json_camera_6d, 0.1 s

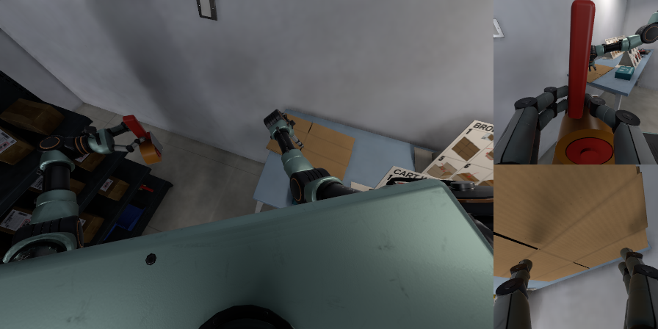R 243 -158 884, 55 7 83, -41 -84 35, 126, tips 0 -75 146, 12 74 147, -12 74 147. L -388 -108 627, 90 -26 34, 36 90 -26, 16, tips 0 17 145, 12 -16 146, -12 -16 146. Base. Camera 787, 0 -43 -90
{"right": {"position": [0.243, -0.158, 0.884], "rotation": [-0.724, 0.533, 0.439, -0.411, -0.843, 0.346], "gripper": 0.126, "thumb": [0.000, -0.075, 0.146], "index": [0.012, 0.074, 0.147], "middle": [-0.012, 0.074, 0.147]}, "left": {"position": [-0.388, -0.108, 0.627], "rotation": [0.234, -0.358, -0.904, 0.361, 0.895, -0.261], "gripper": 0.016, "thumb": [0.000, 0.017, 0.145], "index": [0.012, -0.016, 0.146], "middle": [-0.012, -0.016, 0.146]}, "base": [0.000, 0.000, 0.000]}

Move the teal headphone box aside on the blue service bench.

{"right": {"position": [0.245, -0.145, 0.870], "rotation": [-0.747, 0.508, 0.430, -0.386, -0.857, 0.342], "gripper": 0.126, "thumb": [0.000, -0.075, 0.146], "index": [0.012, 0.073, 0.147], "middle": [-0.012, 0.074, 0.147]}, "left": {"position": [-0.388, -0.108, 0.626], "rotation": [0.235, -0.360, -0.903, 0.361, 0.895, -0.263], "gripper": 0.001, "thumb": [0.000, -0.001, 0.136], "index": [0.012, -0.003, 0.142], "middle": [-0.012, -0.002, 0.141]}, "base": [0.000, 0.000, 0.000]}
